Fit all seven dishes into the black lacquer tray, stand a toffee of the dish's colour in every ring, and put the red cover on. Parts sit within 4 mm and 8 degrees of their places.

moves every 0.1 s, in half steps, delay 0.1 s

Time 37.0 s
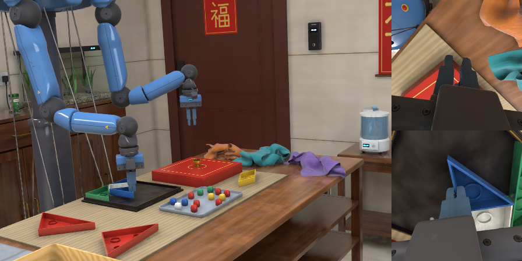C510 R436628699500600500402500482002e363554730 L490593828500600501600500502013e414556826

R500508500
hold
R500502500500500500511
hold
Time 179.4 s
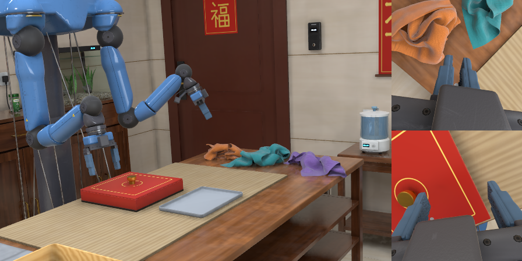C510 R413606686514598484419502441094e345581738 L510586828544590501498502400014e420580827

R421500427504542502500
R421502427504544502500
R423504427504538502500
R423504427504532500500
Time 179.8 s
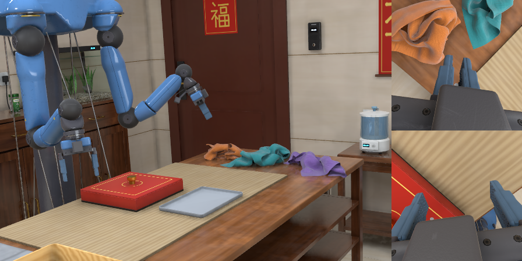C510 R395607670509598485405504469094e346581737 L511586828544590501498502400014e420580827

R429504433502526500500
R439504443502522500500
R457504459502518502500
R474504474500512502500
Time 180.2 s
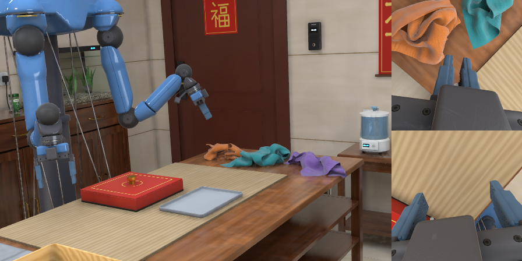C510 R380608656507599486401505489094e348580732 L510586828544590501498502400014e420580827

R488502488
hold
hold
hold
